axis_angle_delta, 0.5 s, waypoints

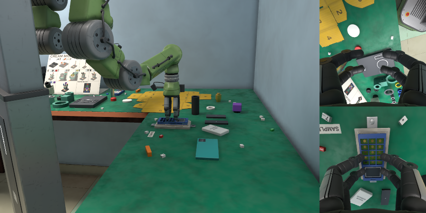R 450 -79 49, 0 0 -100, 76 65 0, 32, tips 18 -24 146, 18 24 146, -18 24 146, -18 -25 146. L 449 432 200, 0 0 -100, -94 -35 0, 34, tips 18 25 130, 18 -25 131, -18 -25 130, -18 25 131. Base. Camera -290 -892 398, 61 74 -27, 77 -64 -3

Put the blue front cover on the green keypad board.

right position: -0.6 0.5 -1.5; rotation: -0.99 0.11 0.00 0.5; gripper: 3.4; thumb: 0.0 -0.1 0.1; index: 0.0 0.1 0.1; middle: 0.0 0.1 0.1; ring: 0.0 -0.1 0.1
left gripper: 3.4; thumb: 0.0 0.0 0.0; index: 0.0 0.0 0.0; middle: 0.0 0.0 0.0; ring: 0.0 0.0 0.0
base: 0.0 0.0 0.0
